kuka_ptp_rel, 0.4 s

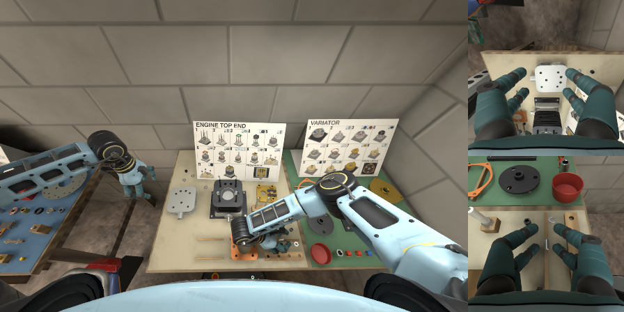R joints 58 11 -125 93 -120 106 103, 253 -193 840, 1 -77 -64, -100 -1 0, 21, tips 19 -19 131, 19 19 131, -19 19 131, -19 -19 131. L joints 69 78 -84 117 -101 78 41, 397 326 1004, 0 0 -100, 100 1 0, 57, tips 18 36 131, 19 -37 131, -19 -36 131, -19 37 131. Torso joints 832. Base. Head 0 52. Camera 129 2 1526, 62 0 -79, 0 -100 0

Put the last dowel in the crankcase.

R: PTP_REL {A1 0.02, A2 -0.04, A3 -0.03, A4 -0.04, A5 0.04, A6 -0.15, A7 -0.02}
R: GRIP(11.7)
R: SET_thumb({thumb_x 0.0, thumb_y 5.2, thumb_z -0.1})
R: SET_index({index_x 0.0, index_y -6.2, index_z 0.1})
R: SET_middle({middle_x 0.0, middle_y -5.3, middle_z -0.1})
R: SET_ring({ring_x 0.0, ring_y 6.4, ring_z 0.3})
L: GRIP(57.2)
